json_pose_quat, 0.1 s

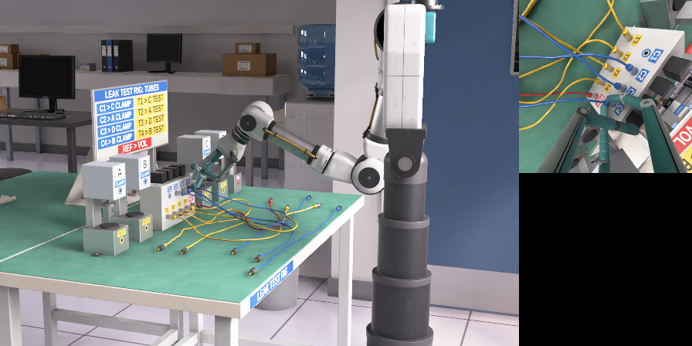R 609 -334 95, 65 -9 -76, 75 -11 65, 35, tips 0 53 154, 9 3 199, -9 3 199. Base. Camera -21 1854 562, 19 -96 -18, -98 -20 0
{"arm": {"position": [0.609, -0.334, 0.095], "rotation": [0.264, 0.709, 0.613, 0.228], "gripper": 0.035, "thumb": [0.000, 0.053, 0.154], "index": [0.009, 0.003, 0.199], "middle": [-0.009, 0.003, 0.199]}, "base": [0.000, 0.000, 0.000]}

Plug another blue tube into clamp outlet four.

{"arm": {"position": [0.610, -0.333, 0.095], "rotation": [0.263, 0.708, 0.614, 0.229], "gripper": 0.032, "index": [0.018, 0.008, 0.199], "middle": [-0.019, 0.008, 0.199]}}
